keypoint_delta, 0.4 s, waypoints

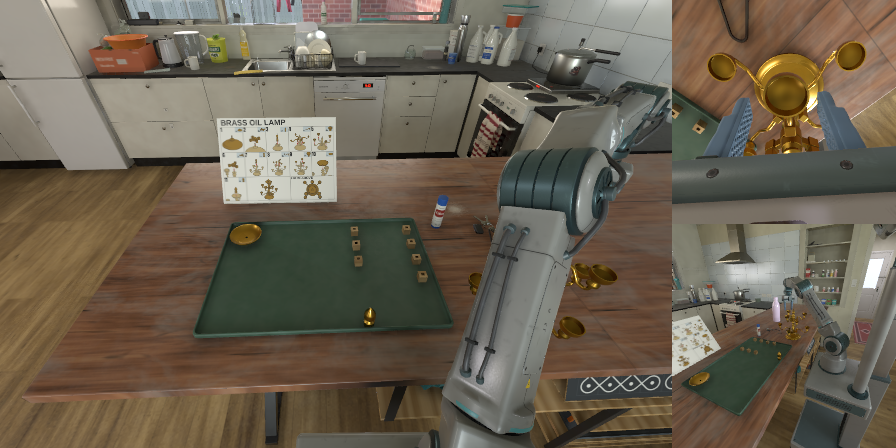R 518 400 523, -3 100 -3, 78 0 -62, 56. Base. Camera 1542, 0 65 76, 100 0 0

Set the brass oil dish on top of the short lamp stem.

R407463523460499540517500444 B500500500
